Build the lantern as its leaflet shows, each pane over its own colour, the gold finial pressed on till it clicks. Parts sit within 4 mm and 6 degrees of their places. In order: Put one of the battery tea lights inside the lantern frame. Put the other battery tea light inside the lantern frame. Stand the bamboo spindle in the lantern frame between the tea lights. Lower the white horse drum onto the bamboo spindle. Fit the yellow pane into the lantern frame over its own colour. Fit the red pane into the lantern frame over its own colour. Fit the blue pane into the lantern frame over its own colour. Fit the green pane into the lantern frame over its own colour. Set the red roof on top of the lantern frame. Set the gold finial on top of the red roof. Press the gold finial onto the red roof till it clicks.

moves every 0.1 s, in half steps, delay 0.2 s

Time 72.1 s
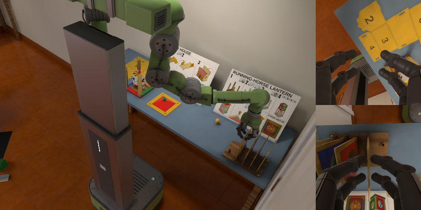C543 R622748462503600498423503564006t518489647i518511647m482512646r482488646e544686473 L413722636500600500595500532039t518528646i518473647m482473647r482527647e428680563

Rt500499500i500499500m500496500r500504500
Rt500499499i500500499m500501500r500505500
R499498498t500510496i500487494m500489495r500511495
R499488498t500519492i500475487m500477488r500522488
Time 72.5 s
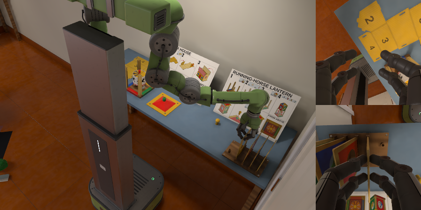C543 R622748462503600498423504564002t518491647i518509647m482509647r482491647e543686473 L413722636500600500595500532039t518528646i518473647m482473647r482527647e428680563

R498474499t500523487i500466479m500468480r500530480
R498456501m500469481
R498444501
R496448499t500521488r500528482
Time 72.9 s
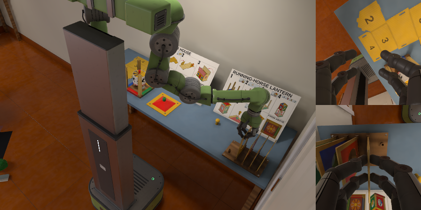C543 R622744462503600498423504564000t518494646i518508647m482507646r482494646e543685473 L413722636500600500595500532039t518528646i518473647m482473647r482527647e428680563

R496462499
R498480499
hold
R500498500
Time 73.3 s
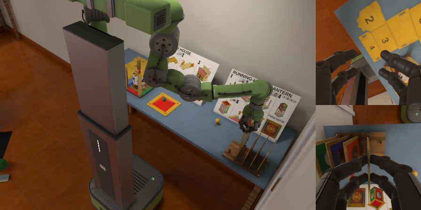C543 R621735462504600498423504564000t518494646i518508647m482507646r482494646e543682473 L413722636500600500595500532039t518528646i518473647m482473647r482527647e428680563

hold
R498498501500498500500
R492496514500494500500
R485490531500490500500
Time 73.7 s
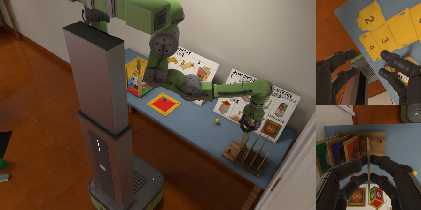C543 R621734463503600498423504563000t518494646i518508647m482507646r482494646e544682473 L413722636500600500595500532039t518528646i518473647m482473647r482527647e428680563

R473482555499484502500
R467476578499478502500
R463474589500474500500
R461474595500474500500
